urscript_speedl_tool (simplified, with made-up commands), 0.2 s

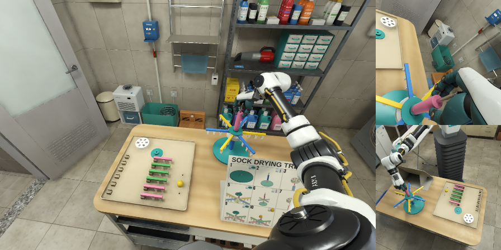R 254 496 632, 1 100 -1, -67 1 74, 17, tips 15 31 124, 24 64 125, 6 63 124, -10 40 61, -21 40 56. Base. Head -30 42. Camera 790, 0 67 74, 100 0 0

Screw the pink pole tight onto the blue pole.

speedl(in_tool([0.002, 0.000, -0.001, -0.01, 0.03, 1.45]), a=5)
rq_move(250)
set_thumb([0.000, 0.006, -0.003])
set_index([-0.001, -0.012, -0.002])
set_middle([0.000, -0.015, -0.005])
set_ring([0.000, 0.000, -0.009])
set_little([-0.002, -0.002, -0.006])
set_base([0.000, 0.000, 0.00])
set_head([0.00, 0.00])
